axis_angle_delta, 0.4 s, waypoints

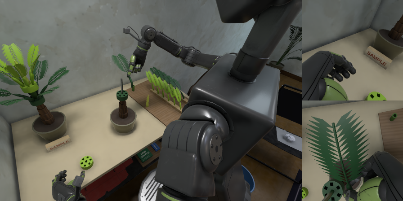R 489 -66 335, -24 76 -61, 57 -40 -72, 0, tips 15 37 125, 16 58 126, 6 45 62, -10 43 56, -22 42 51. L 393 375 86, 52 -63 -58, -77 -64 0, 58, tips 15 -11 124, 21 -83 126, 4 -83 125, -13 -84 122, -28 -85 109. Base. Camera 28 416 745, 40 -64 -66, -80 -60 9

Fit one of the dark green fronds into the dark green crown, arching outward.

right position: 0.2 0.4 0.1; rotation: 0.60 -0.69 -0.41 0.2; gripper: 0.0; thumb: 0.1 1.2 -0.3; index: 0.2 -1.2 -0.4; middle: 0.0 0.0 0.0; ring: 0.0 0.0 0.0; little: 0.0 0.0 0.0
left position: 0.0 0.0 0.0; gripper: 5.8; thumb: 0.0 0.0 0.0; index: 0.0 0.0 0.0; middle: 0.0 0.0 0.0; ring: 0.0 0.0 0.0
base: 0.0 0.0 0.0
